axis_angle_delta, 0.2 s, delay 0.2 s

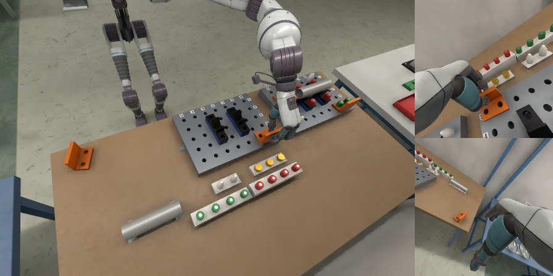R 543 -404 315, 0 0 -100, 100 0 0, 119, tips 21 -14 152, 30 130 154, 6 130 155. L 927 388 107, 0 0 -100, -100 -5 0, 6, tips 22 -45 153, 34 -71 154, 9 -71 154. Base. Camera 1169 -41 674, -45 27 -85, 38 92 9

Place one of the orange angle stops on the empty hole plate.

right position: 0.0 0.0 0.0; thumb: 0.0 0.0 0.0
left position: 0.0 0.0 -0.7; rotation: -0.02 -0.01 1.00 0.5; gripper: 0.0; thumb: 0.3 -2.9 -1.2; index: -0.3 1.5 -0.6; middle: -0.1 1.4 -0.7
base: 0.0 0.0 0.0
